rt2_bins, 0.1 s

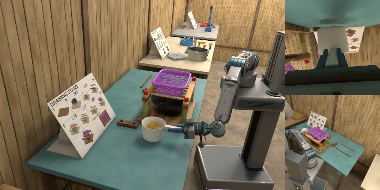R 580 496 97, 94 -27 -21, 28 96 0, 22. Base. Camera 728 1535 771, 0 -90 -43, -100 -2 4

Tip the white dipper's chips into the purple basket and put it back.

0 126 122 142 129 127 127 255 128 128 128
